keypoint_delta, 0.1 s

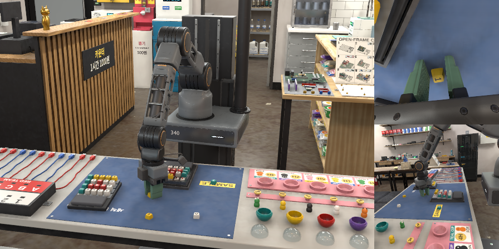R -105 639 1239, 0 100 0, 57 0 -82, 26. Base. Camera 651, 0 31 95, 100 0 0

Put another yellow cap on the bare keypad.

R500503500506499492494499510 B500500500
